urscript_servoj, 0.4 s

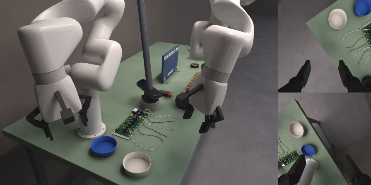R joints -52 -43 18 152 21 71 -50, 313 -445 227, 9 10 -99, 9 -99 -9, 89. L joints 36 10 8 111 13 52 -52, 421 -72 200, -6 -23 -97, -100 -3 7, 69. Camera 838 -482 594, -79 40 -47, 45 89 0
servoj([-0.9076, -0.7498, 0.3180, 2.6463, 0.3669, 1.2363, -0.8765]) # right
rq_move(0) # right
servoj([0.6306, 0.1792, 0.1432, 1.9455, 0.2344, 0.9144, -0.9001]) # left
rq_move(58) # left

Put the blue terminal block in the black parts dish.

servoj([-0.9074, -0.7510, 0.3184, 2.6467, 0.3666, 1.2362, -0.8759]) # right
servoj([0.6061, 0.0856, 0.2352, 2.1638, 0.5667, 0.8146, -1.3119]) # left
rq_move(113) # left
